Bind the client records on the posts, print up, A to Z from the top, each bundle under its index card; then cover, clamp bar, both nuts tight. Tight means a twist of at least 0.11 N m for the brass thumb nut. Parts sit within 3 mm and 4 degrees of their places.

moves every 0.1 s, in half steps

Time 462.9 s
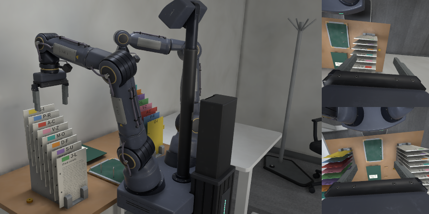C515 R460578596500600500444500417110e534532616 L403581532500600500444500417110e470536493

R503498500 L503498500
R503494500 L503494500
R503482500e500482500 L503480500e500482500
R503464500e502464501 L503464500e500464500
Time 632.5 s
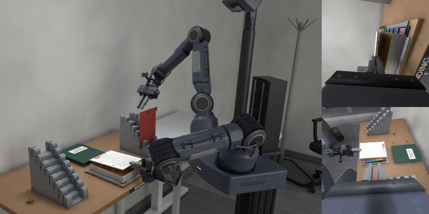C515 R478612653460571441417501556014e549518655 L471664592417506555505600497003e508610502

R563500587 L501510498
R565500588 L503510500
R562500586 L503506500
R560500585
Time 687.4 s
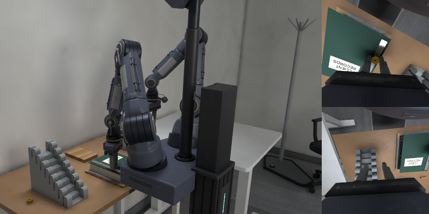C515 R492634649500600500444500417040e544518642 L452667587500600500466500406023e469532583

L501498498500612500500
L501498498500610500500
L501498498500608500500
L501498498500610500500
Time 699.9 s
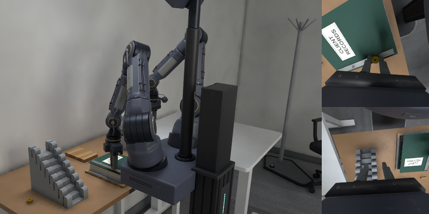C515 R492634649500600500444500417040e544518642 L452667587500600500537500407022e476534587

L500500497500610500500
L501500498500610500500
L501500498500610500500
L501500498500610500500
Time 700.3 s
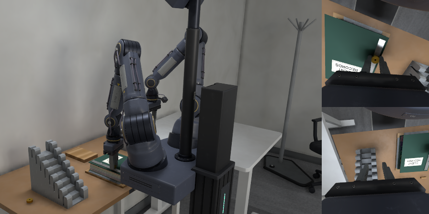C515 R492634649500600500444500417040e544518642 L452667587500600500457500410022e467532582

L501500498500608500500
L501500498500608500500
L501500498500608500500
L501500498500610500500
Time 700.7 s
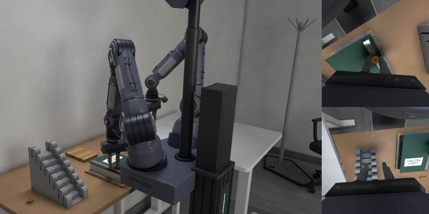C515 R492634649500600500444500417040e544518642 L452667587500600500404500470022e462531579

L501500498500608500500
L501500498500608500500
L501500498501610498500
L501500498500610500500
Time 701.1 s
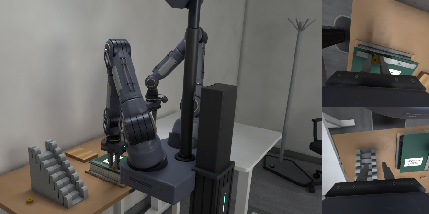C515 R492634649500600500444500417040e544518642 L452667587500600500413500549022e457531577

L501500498500610500500e490500493
L501500498500608500500
L501500498500610500500
L501500498500610500500
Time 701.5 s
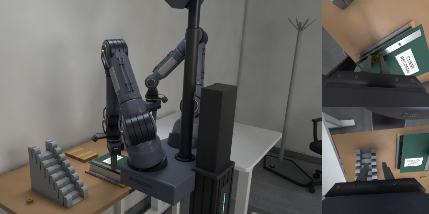C515 R492634649500600500444500417040e544518642 L452667587500600500467500595022e455531575

L502500497500610500500
L502500497500608500500
L502498497500608500500
L502498497500606500500e472504485
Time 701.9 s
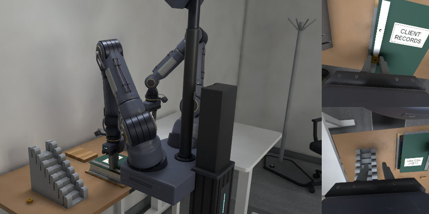C515 R492634649500600500444500417040e544518642 L452667587500600500557500582022e450532572

L502498497500600500515
L502498497500566500510
L502498497500524500500
hold
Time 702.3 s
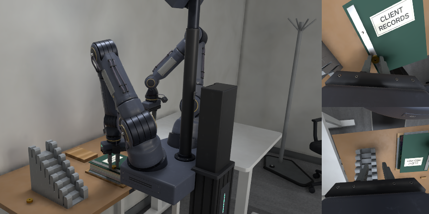C515 R492634649500600500444500417040e544518642 L452667587500600500589500546022e446533570

hold
hold
L500500500500492500500
L500500500500456500500e515498510
